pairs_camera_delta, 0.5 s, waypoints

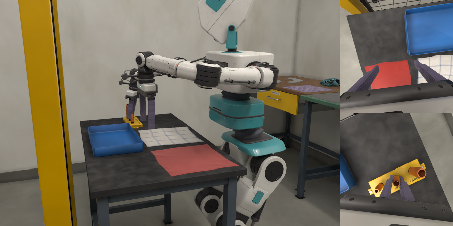R -234 20 1909, -16 95 28, 28 -23 93, 24. L -95 37 1332, 1 97 24, -32 -22 92, 128. Base. Camera 1313, -1 -97 -24

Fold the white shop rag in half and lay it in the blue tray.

R: position x=+0 y=+1 z=+0 rotation rx=+0.0 ry=+0.0 rz=-0.1 grip=+15 | L: position x=+0 y=+0 z=+0 grip=-73 | base forward=+0 left=+0 turn_left=+0.0
